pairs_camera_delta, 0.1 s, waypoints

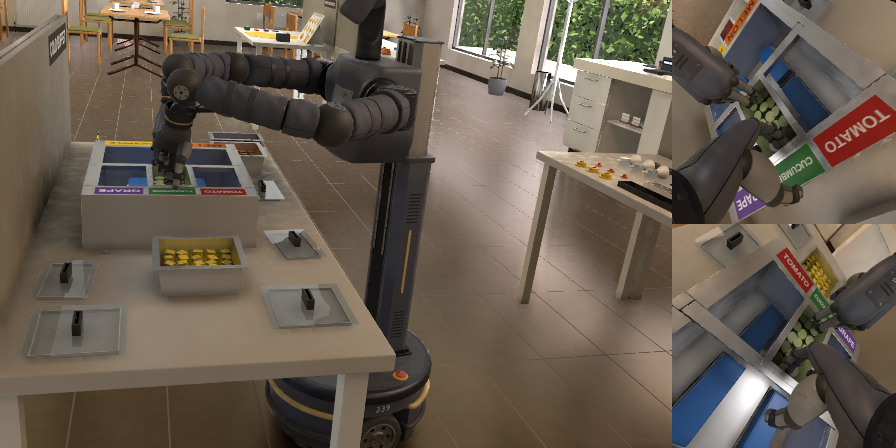R -401 -152 1655, -32 75 58, 21 65 -73, 61, tips 15 6 124, 23 78 126, 6 84 125, -10 40 66, -21 39 59. L -350 -85 1482, -13 99 -5, 31 -1 -95, 62, tips 15 -6 124, 24 -81 125, 6 -84 126, -10 -40 66, -21 -39 59. Base. Camera 576, 9 -94 -34

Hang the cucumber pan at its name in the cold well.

R: position x=+0 y=-47 z=+0 rotation rx=+1.4 ry=+0.2 rz=+0.4 grip=+7 thumb thumb_x=+0 thumb_y=+0 thumb_z=+0 index index_x=+1 index_y=+9 index_z=+0 middle middle_x=+0 middle_y=+5 middle_z=+0 ring ring_x=+0 ring_y=-1 ring_z=+0 little little_x=+0 little_y=-1 little_z=+0 | L: position x=+1 y=-17 z=-1 rotation rx=-0.2 ry=+0.0 rz=+0.0 grip=+4 thumb thumb_x=+0 thumb_y=+0 thumb_z=+0 index index_x=-1 index_y=-5 index_z=+0 middle middle_x=+0 middle_y=-3 middle_z=+0 ring ring_x=+0 ring_y=+0 ring_z=+0 little little_x=+0 little_y=+0 little_z=-1 | base forward=+0 left=+0 turn_left=+0.0
